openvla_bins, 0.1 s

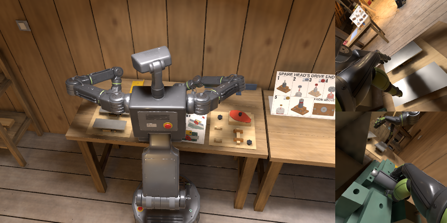R 41 -96 2070, -32 62 71, -94 -30 -15, 31, tips 15 22 124, 21 68 126, 4 68 126, -13 69 122, -28 64 109. L -343 -42 1960, 4 69 72, 15 -72 68, 96, tips 15 13 123, 21 -106 124, 4 -106 125, -13 -107 122, -28 -104 102. Base. Camera 1501, -3 -70 -72

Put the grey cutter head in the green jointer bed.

128 128 128 128 128 128 97 128 126 128 128 130 128 128 130 128 128 130 128 128 130 128 128 128 128 128 128 128 255 128 128 128 128 128 128 128 128 128 128 128 128 128 128 128 128 128 128
